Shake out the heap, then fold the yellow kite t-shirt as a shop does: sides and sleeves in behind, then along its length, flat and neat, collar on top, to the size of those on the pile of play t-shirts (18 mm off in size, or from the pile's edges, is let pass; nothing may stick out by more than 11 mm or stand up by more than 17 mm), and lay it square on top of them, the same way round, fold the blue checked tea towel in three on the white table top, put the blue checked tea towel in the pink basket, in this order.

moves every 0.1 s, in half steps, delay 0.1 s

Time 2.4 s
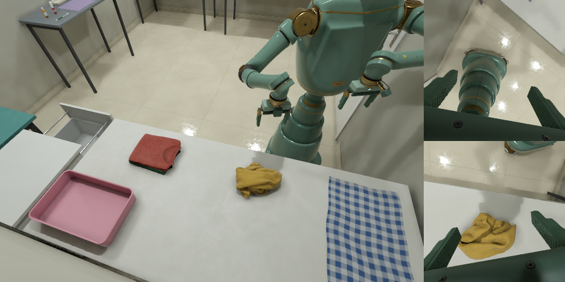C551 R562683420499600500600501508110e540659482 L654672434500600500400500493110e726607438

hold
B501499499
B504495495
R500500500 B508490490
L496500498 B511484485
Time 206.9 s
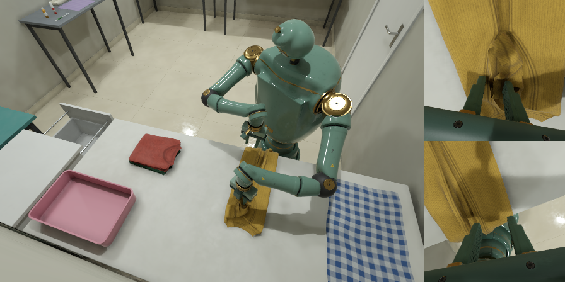C551 R543718417500600500412500547040e493682465 L527733351498600495573498431021e599687345

hold
L500498500500500500492
L501498502
hold
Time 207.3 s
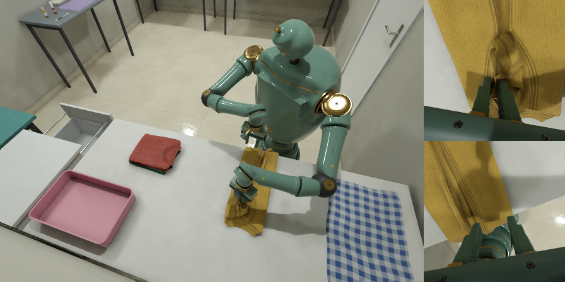C551 R543718417500600500412500547040e493682465 L526733351498600495573498431013e599687345

hold
L500498500500500500495
hold
L500498500500500500503
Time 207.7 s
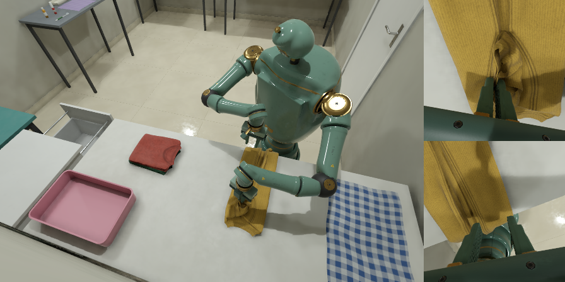C551 R543718417500600500412500547040e493682465 L526733351498600495573498431006e599687345

L501500502500500500495
hold
hold
hold
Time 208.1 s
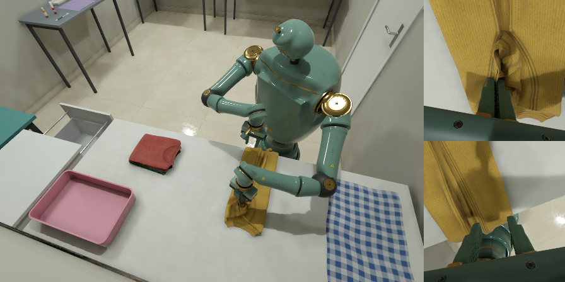C551 R543718417500600500412500547040e493682465 L527733352498600495573498431003e599687345

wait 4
L504496499502498506500
L510492497504494512500
L516488498505494514500
L516486498504494512500
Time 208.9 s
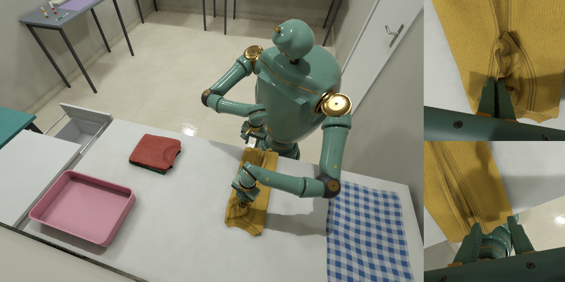C551 R543718417500600500412500547040e493682466 L528731351491600497575505434003e604687343

L518486497506494511500
L518488497507494512500
L515488496505494514500
L513490498505496514500
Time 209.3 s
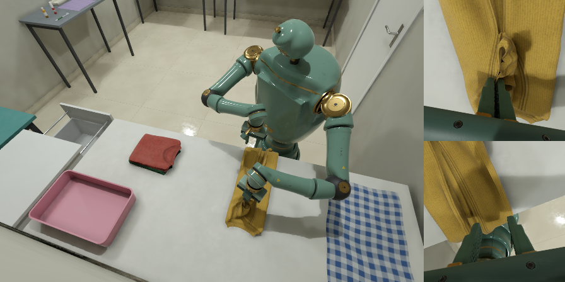C551 R543718417500600500412500547040e493682466 L532729350482598500577514437003e613687342

hold
hold
L500498500500498500500
hold
